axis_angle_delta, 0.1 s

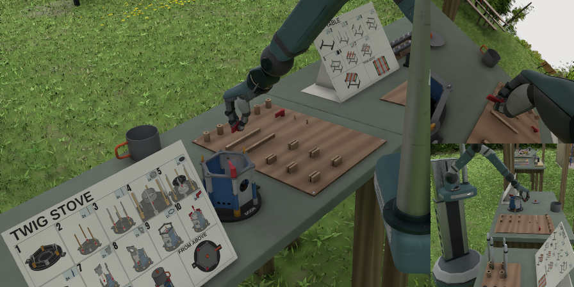R 444 494 133, 5 6 -100, 63 77 7, 2, tips 15 37 124, 21 52 125, 3 55 125. Base. Camera -719 353 737, 86 15 -49, 12 -99 -10

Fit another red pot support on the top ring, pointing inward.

position: -4.9 2.6 1.0; rotation: -0.01 -0.01 1.00 5.1; gripper: 0.0; thumb: 0.3 1.8 -0.7; index: -0.1 -1.2 -0.5; middle: 0.1 -0.7 -0.4
base: 0.0 0.0 0.0
